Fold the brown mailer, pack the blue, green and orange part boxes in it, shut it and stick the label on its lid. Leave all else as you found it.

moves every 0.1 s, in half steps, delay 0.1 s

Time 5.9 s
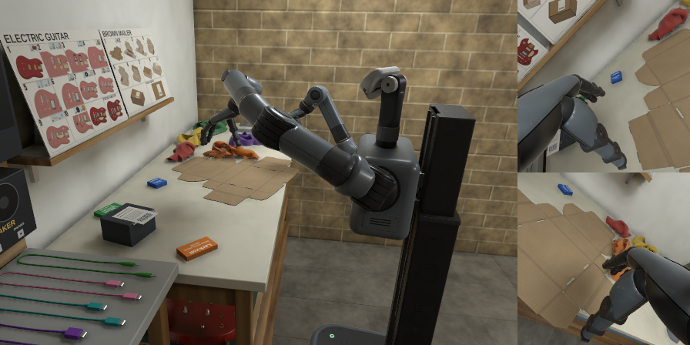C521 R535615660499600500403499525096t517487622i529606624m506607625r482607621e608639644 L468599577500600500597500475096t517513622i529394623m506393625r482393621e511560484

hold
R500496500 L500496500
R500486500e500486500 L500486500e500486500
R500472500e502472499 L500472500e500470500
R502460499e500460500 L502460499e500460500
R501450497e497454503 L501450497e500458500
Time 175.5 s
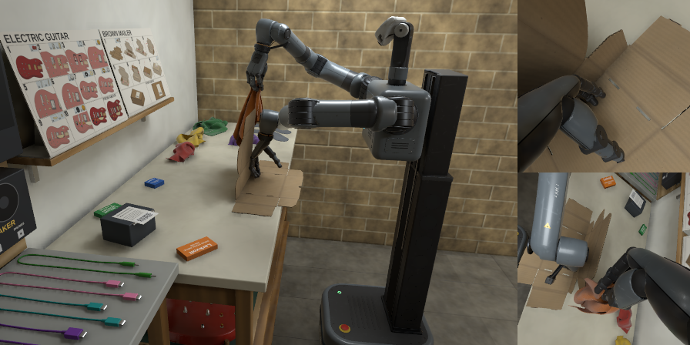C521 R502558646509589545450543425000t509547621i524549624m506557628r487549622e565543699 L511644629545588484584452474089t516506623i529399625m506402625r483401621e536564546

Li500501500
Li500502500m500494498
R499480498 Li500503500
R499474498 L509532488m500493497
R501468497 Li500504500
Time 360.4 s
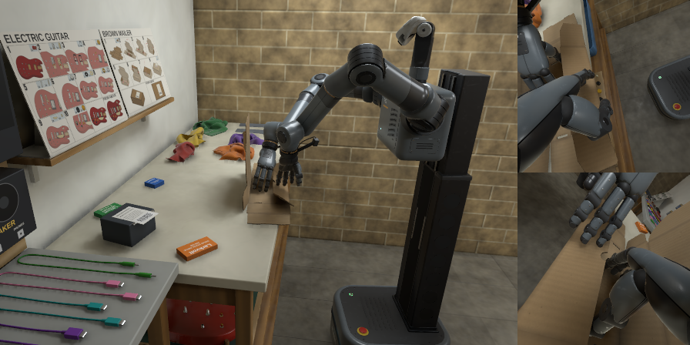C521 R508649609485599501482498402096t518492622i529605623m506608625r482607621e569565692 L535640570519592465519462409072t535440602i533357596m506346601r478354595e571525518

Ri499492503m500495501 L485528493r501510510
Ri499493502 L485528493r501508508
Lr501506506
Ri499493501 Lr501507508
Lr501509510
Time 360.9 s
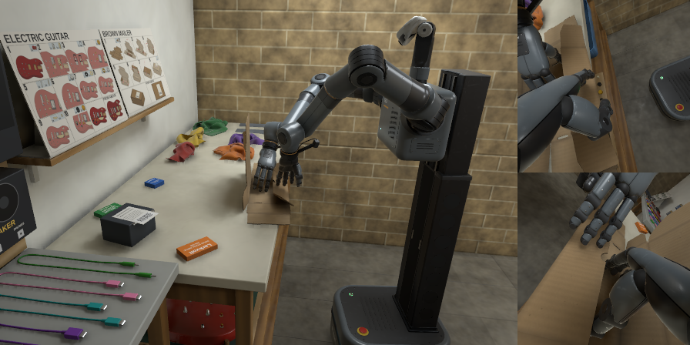C521 R508649609485599501482498402096t518492622i529603624m506606625r482607621e569565692 L535640569518593467518464409072t535440602i533357596m506346601r478354594e571526517

Ri499492502m500497501 L484524497r501511511
Ri499489503 Lr501510511
Ri499488503m500498501 Lr501510511
Ri499489503 Lr501511511
Rt500499500 Lr501509509
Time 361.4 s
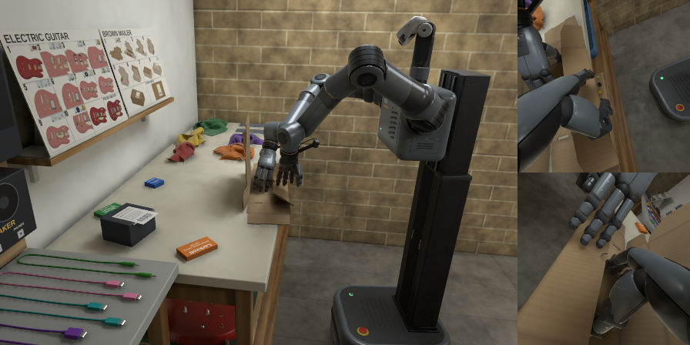C521 R508649608486599500482498402095t518492622i529602625m506605625r482607621e569565692 L535640569517593467518464409072t535440602i533357596m506346601r478355596e571526517

Rt499496500m500499500 Lr501507507
Ri499490502 Lr501507507
Rt499497500m500499500 Lr501508508
Ri499491501m500500501 L485526495r501509509
Rm500501500 Lr501511511
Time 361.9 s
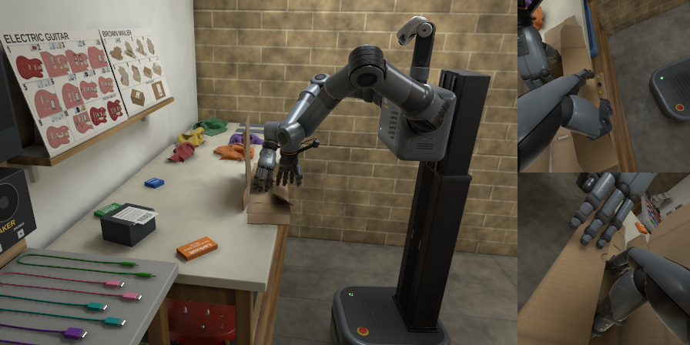C521 R508649608486599500482498402096t517487622i529601625m506605625r482607621e569565692 L535640569517593467518464409072t535440602i533357596m506346601r478354595e571526517

Ri499491502
Ri499489503 Lr501510510
Ri499488503m500501500
Ri499489502 Lr501509509
Lr501508509
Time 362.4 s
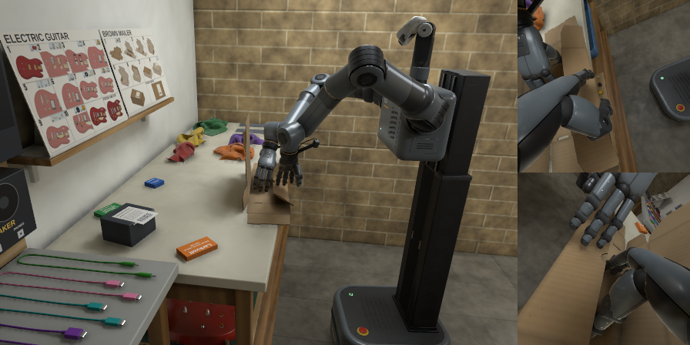C521 R508649609486599500482498402096t517487622i529602625m506606625r482607621e569565692 L535640570517593467518464408072t535440602i533357596m506346601r478355596e571526517

Lr501507508
Lr501506508
Lr501508509
Rm500501499 Lr501509510
Lr501505505
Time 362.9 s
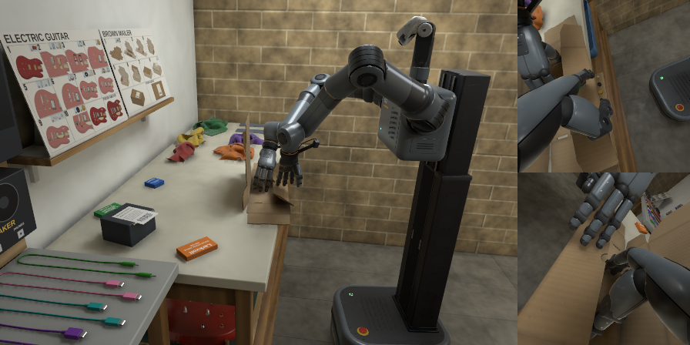C521 R508649608486599500482498402096t517487622i529601625m506607624r482607621e569565692 L535640569518593467518464409072t535440602i533357596m506346601r478354596e571526517

Lr500502502
Lr500500499
Ri499489502 Lr500502502
Rm500500501 Lr501505505
Ri499489503 Lr501509510
Lr501510512
Ri499490502m500499500 Lr501508510
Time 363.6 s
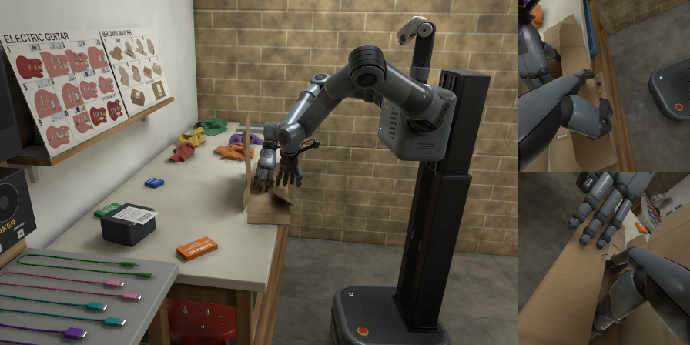C521 R508649608486599500482498402096t517487622i529601625m506608625r482607621e569565692 L535641569518593467519464409072t535440602i533357596m506346600r478353593e571526517

Lr501508509
Ri499491502 Lr501511512
Ri499491502
hold
Ri499490502 Lr501508509
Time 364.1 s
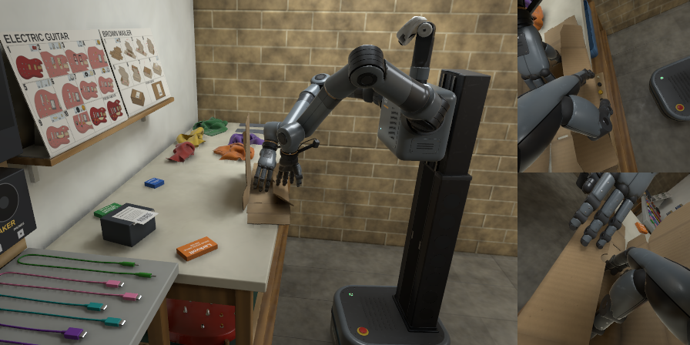C521 R508649609486599500482498402096t517487622i529602625m506607625r482607621e569565692 L535640570517593467518464409072t535440602i533357596m506346600r478355596e571525517

Lr501505505
Lr500502502
Lr500499498
hold
Lr500502502
Lr501506507
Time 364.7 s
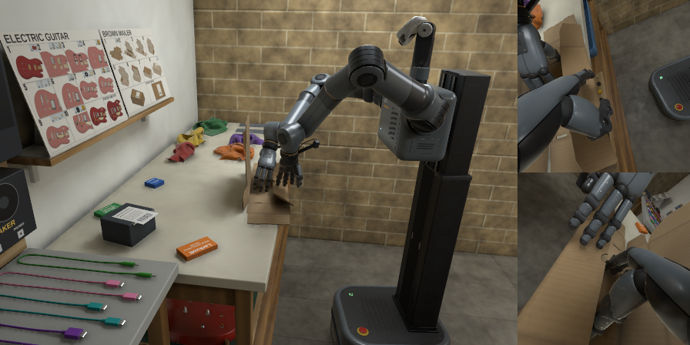C521 R508649608486599500482498402096t517487622i529601625m506607625r482607621e569565692 L535641569518592466519463409072t535440602i533357596m506346600r478352592e571526517

Lr501510511
Ri499490502 Lr501511512
hold
Lr501509510
Lr501508509
Lr501507508
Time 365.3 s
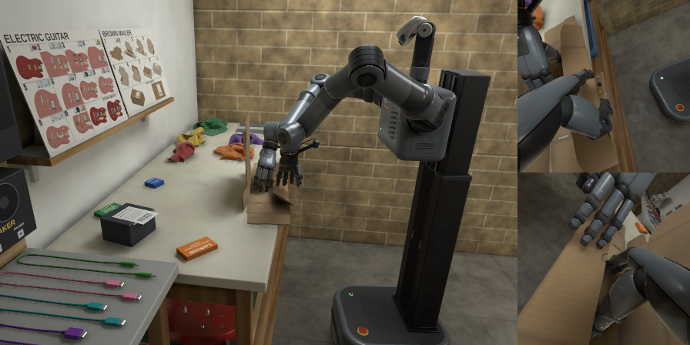C521 R508649608486599500482498402096t517487622i529601625m506607625r482607621e569565692 L535640569517593467518464409072t535440602i533357596m506346600r478354595e571525517

Lr501507508
hold
L491520493491490493500r501508509
L502514487506490498500
L511510483516492503500r501509510
L520508484522496507500r501508508
L521512488527498510500r500503503e526514448
